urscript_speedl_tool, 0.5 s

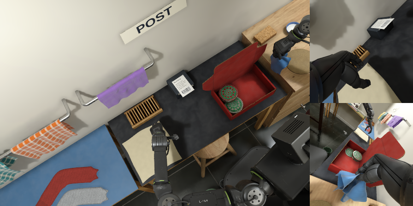R 369 1286 680, 1 100 -5, -94 -1 -34, 0, tips 10 34 105, 19 41 105, 3 44 106, -11 39 102, -24 40 91. L -233 1385 359, 5 100 2, 37 0 -93, 43, tips 12 -12 105, 18 -68 105, 3 -68 105, -11 -67 102, -23 -69 92. Base. Camera 1502, -18 92 35, 98 19 0

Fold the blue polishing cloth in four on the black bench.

speedl(in_tool([-0.008, -0.027, 0.048, -0.01, 0.00, 0.06]), a=5) # right
rq_move(255) # right
set_thumb([-0.001, -0.018, 0.012]) # right
set_index([0.003, 0.011, 0.006]) # right
set_middle([0.001, 0.003, 0.002]) # right
set_ring([0.000, 0.000, 0.000]) # right
set_little([0.000, 0.000, 0.000]) # right
speedl(in_tool([0.001, 0.000, 0.000, 0.00, 0.00, 0.00]), a=5) # left
rq_move(117) # left
set_thumb([0.000, 0.000, 0.000]) # left
set_index([0.000, 0.000, 0.000]) # left
set_middle([0.000, 0.000, 0.000]) # left
set_ring([0.000, 0.000, 0.000]) # left
set_little([0.000, 0.000, 0.000]) # left
set_base([0.000, 0.000, 0.000])
